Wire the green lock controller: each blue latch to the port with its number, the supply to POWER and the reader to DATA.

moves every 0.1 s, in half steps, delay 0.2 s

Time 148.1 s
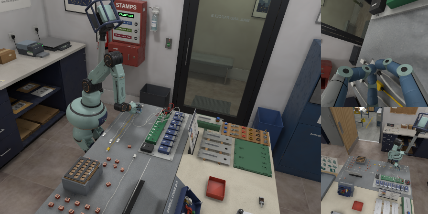C531 R480770669552550569470587460004t500496642i513503645m487502645e434655642

R504460499e511454485
R500472500e513464481
R493488501500500503500e511482485
R491502502
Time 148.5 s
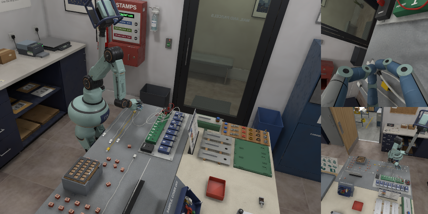C531 R481761669553550569471587460004t500496642i513503645m487502645e435646641

hold
hold
hold
hold
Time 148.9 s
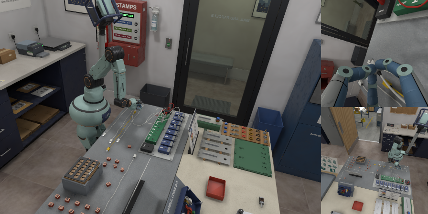C531 R479761669552550569470586460004t500496642i513503645m487502645e436644639

B502500500
B511500500
B525499500
B534499500
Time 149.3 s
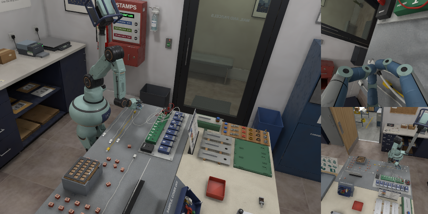C531 R481760669552550569470586460004t500496642i513503645m487502645e438644639

B532500500
B519500500
hold
hold
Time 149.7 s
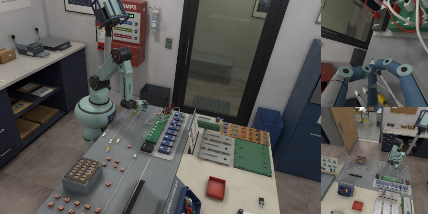C531 R495761665552550569469586460004t500496642i513503645m487502645e450644635

hold
hold
hold
hold
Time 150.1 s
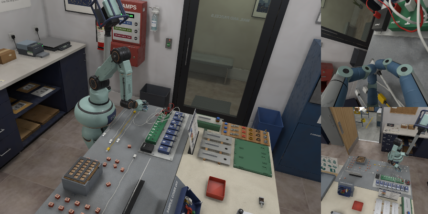C531 R493760665552550569470586460004t500496642i513503645m487502645e449644635

hold
R500486500
R506470501497500503500
R515448503490498506500
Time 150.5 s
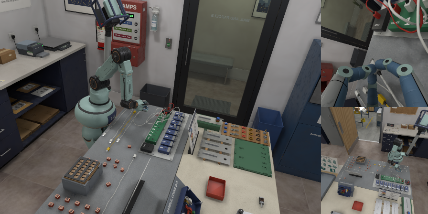C531 R493760665552550569470586460004t500496642i513503645m487502645e449644635

R531432506479494509500
R556432511469492516500
R578444513461492519500
R594460513455490522500
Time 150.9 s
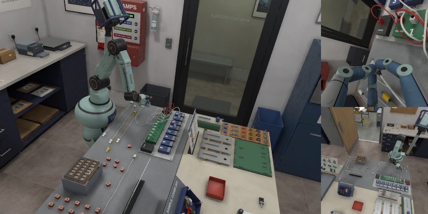C531 R499747666545564562465577447004t500496642i513503645m487502645e437631651

R598478515454490523500
R595490514454492523500
R591496515455492522500
R587498516455490522500
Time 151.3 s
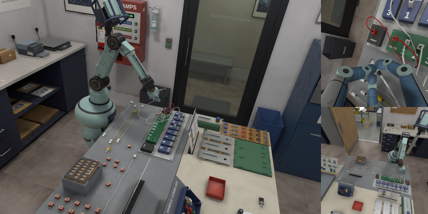C531 R519742669528588539460548422004t500496642i513503645m487502645e439630662

R584500516454490523500
R584500513454492520500
R583500512456492519500
R577502511459492519500
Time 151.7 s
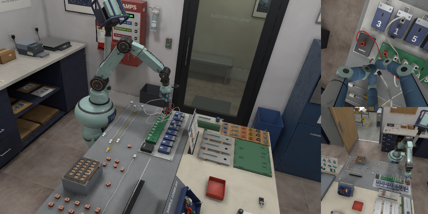C531 R538742671510599509461513409004t500496642i513503645m487502645e455639669

R571504511462494516500
R569508511467494514500
R564514512469494513500
R560524510472494513500
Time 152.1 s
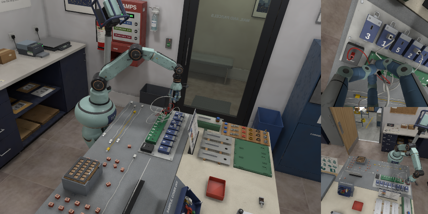C531 R553743673496598481467481408004t500496642i513503645m487502645e473656677

R553536508473494512500
R542554507475494510500
R531568506476494509500
R517570504485496507500
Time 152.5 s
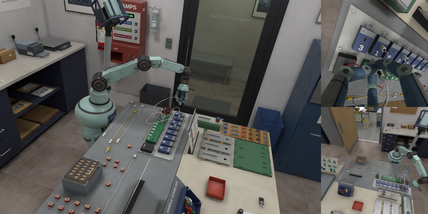C531 R564751674488592462473460412004t500496642i513503645m487502645e487680685

R506564501493498504500
R502546499496498501500
R500530500
hold
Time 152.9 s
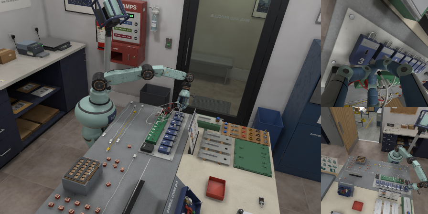C531 R566764674485588454477452415004t500496642i513503645m487502645e491695688

hold
R500500500
hold
hold
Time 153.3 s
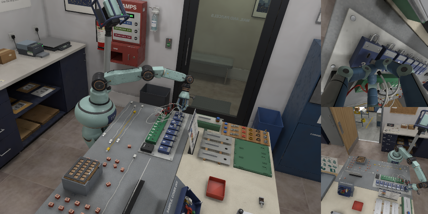C531 R566766674486588454477452415004t500496642i513503645m487502645e491696688

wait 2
R501508502
R503516503502500499500
R503516503
R503510500
R500510500
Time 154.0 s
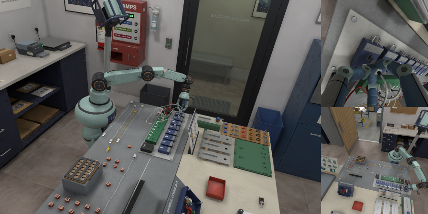C531 R567767675486588455477453415004t500496642i513503645m487502645e491697688

R500510500
R500508500497500500500
R500510500496500501500
R501510502494500502500
